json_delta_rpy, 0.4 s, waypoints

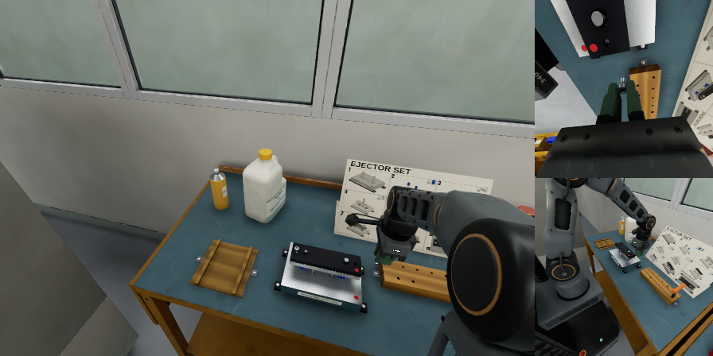R 450 -55 152, 0 -1 -100, 100 -9 0, 12. Base. Camera 26 181 687, 79 14 -59, 17 -99 0

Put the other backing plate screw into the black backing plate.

{"arm": {"position": {"x": -6.1, "y": 52.6, "z": 2.9}, "rotation": {"roll": 0.8, "pitch": 0.0, "yaw": 0.0}, "grip": 0.09}}
